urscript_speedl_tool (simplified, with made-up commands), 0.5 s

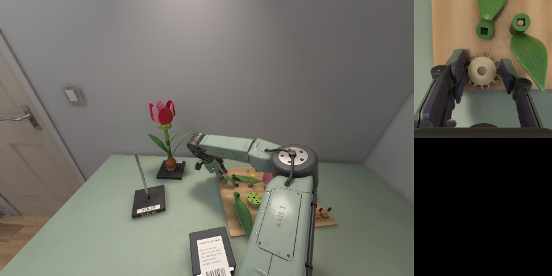R 81 558 555, 48 87 12, 7 10 -99, 45. Base. Head 14 31. Camera 590, 0 52 85, 100 0 0

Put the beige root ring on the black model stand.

speedl(in_tool([-0.029, 0.004, -0.112, 0.04, -0.17, -0.44]), a=5)
rq_move(177)
set_base([0.000, 0.000, 0.000])
set_head([0.00, 0.00])
